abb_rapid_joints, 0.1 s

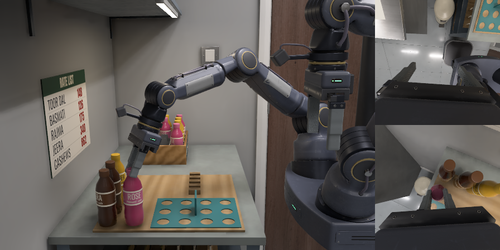R joints -29 62 7 52 -28 54 12, 640 124 167, 36 21 -91, 49 -87 0, 28. L joints -8 -26 -15 104 -27 98 -10, 218 382 335, 0 0 -100, 0 -100 0, 110. Torso joints 536. Base. Camera 437 1048 510, 5 -97 -23, -100 -5 -2
T_ROB_R: MoveAbsJ [-28.9,62.4,6.7,51.8,-28.5,54.0,12.5], vmax, fine, tool0;
T_ROB_R: g_MoveTo 27.7;
T_ROB_L: MoveAbsJ [-8.2,-26.1,-15.3,103.9,-26.9,98.3,-10.3], vmax, fine, tool0;
T_ROB_L: g_MoveTo 110.0;
Set_torso [535.6];
Set_base [0.0,0.0,0.0];

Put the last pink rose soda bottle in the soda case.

T_ROB_R: MoveAbsJ [-28.6,59.8,7.3,51.1,-27.7,56.8,11.1], vmax, fine, tool0;
T_ROB_R: g_MoveTo 17.9;
T_ROB_L: MoveAbsJ [-8.2,-26.2,-15.2,104.0,-26.9,98.3,-10.3], vmax, fine, tool0;
